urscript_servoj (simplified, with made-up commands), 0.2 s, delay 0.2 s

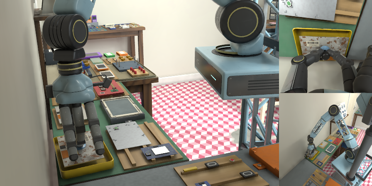R joints 8 40 43 118 -41 36 -45, 564 266 60, -2 6 -100, -29 96 6, 6, tips 0 -17 174, 30 126 155, 0 12 177, -30 125 157. Torso joints 477. Base. Camera 428 1025 442, -4 -94 -33, -100 5 -4
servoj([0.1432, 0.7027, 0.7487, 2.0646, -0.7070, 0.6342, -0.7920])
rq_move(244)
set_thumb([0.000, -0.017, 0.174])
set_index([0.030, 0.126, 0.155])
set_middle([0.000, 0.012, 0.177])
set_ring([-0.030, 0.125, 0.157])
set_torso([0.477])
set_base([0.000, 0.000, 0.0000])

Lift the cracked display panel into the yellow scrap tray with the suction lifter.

servoj([0.1249, 0.7230, 0.7135, 2.0786, -0.7395, 0.5948, -0.7742])
rq_move(255)
set_thumb([0.000, 0.016, 0.155])
set_middle([0.000, -0.038, 0.139])
set_ring([-0.030, 0.127, 0.156])
